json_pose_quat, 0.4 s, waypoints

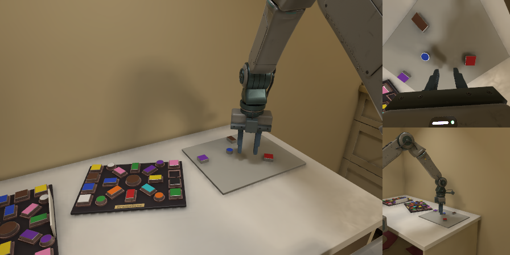R 575 -142 49, 0 1 -100, -58 -81 -1, 35. Base. Camera 31 319 469, 80 -40 -45, -45 -89 -1
{"arm": {"position": [0.575, -0.142, 0.049], "rotation": [0.006, -0.952, 0.306, 0.002], "gripper": 0.035}, "base": [0.000, 0.000, 0.000]}

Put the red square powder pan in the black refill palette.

{"arm": {"position": [0.551, -0.207, 0.037], "rotation": [0.007, -0.939, 0.345, 0.003]}}
